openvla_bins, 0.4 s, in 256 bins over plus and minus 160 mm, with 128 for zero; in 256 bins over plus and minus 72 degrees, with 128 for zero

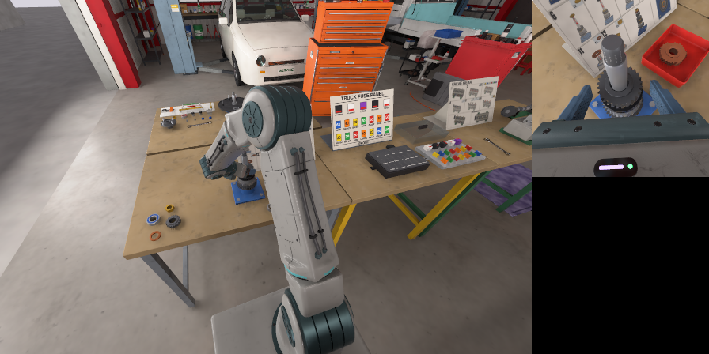R -94 -37 848, 32 -1 95, 91 29 -31, 85. Camera 723, 0 -72 -69

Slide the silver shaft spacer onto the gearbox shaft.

155 138 95 109 123 136 197
